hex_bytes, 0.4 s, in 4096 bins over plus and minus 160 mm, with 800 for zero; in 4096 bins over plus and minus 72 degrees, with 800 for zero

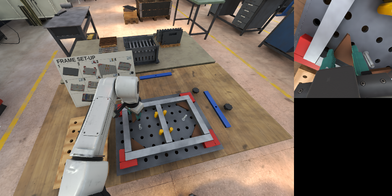R -66 490 234, 0 100 0, 84 0 -55, 40. Base. Head -12 55. Camera 542, 0 82 57, 100 0 0

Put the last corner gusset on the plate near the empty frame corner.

80080693A80080080068E800800800800800
